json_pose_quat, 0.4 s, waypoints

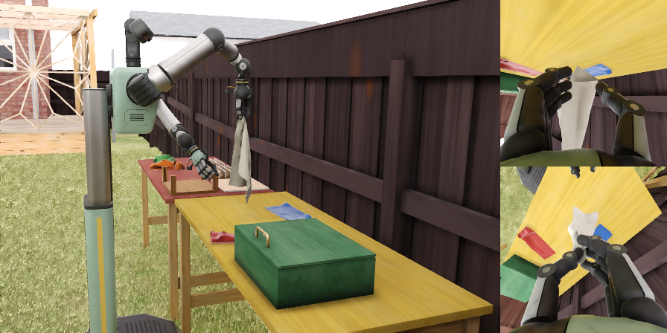R 558 29 471, 0 0 -100, 71 71 1, 0, tips 0 -9 146, 23 -1 145, 0 9 149, -23 0 145. L 451 163 166, 52 -51 -69, 71 70 2, 36, tips 0 28 145, 23 -26 146, 0 -26 146, -23 -26 147. Base. Camera -150 -2111 634, 33 93 -18, 94 -33 1
{"right": {"position": [0.558, 0.029, 0.471], "rotation": [0.001, 0.382, 0.924, 0.003], "gripper": 0.000, "thumb": [0.000, -0.009, 0.146], "index": [0.023, -0.001, 0.145], "middle": [0.000, 0.009, 0.149], "ring": [-0.023, 0.000, 0.145]}, "left": {"position": [0.451, 0.163, 0.166], "rotation": [0.367, 0.357, 0.847, -0.146], "gripper": 0.036, "thumb": [0.000, 0.028, 0.145], "index": [0.023, -0.026, 0.146], "middle": [0.000, -0.026, 0.146], "ring": [-0.023, -0.026, 0.147]}, "base": [0.000, 0.000, 0.000]}

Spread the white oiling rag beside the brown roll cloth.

{"right": {"position": [0.568, 0.027, 0.471], "rotation": [0.001, 0.468, 0.884, 0.005], "thumb": [0.000, 0.000, 0.142], "index": [0.023, -0.001, 0.146], "middle": [0.000, 0.000, 0.145], "ring": [-0.023, 0.001, 0.145]}, "left": {"position": [0.453, 0.137, 0.160], "rotation": [0.386, 0.283, 0.870, -0.118], "ring": [-0.023, -0.026, 0.146]}}
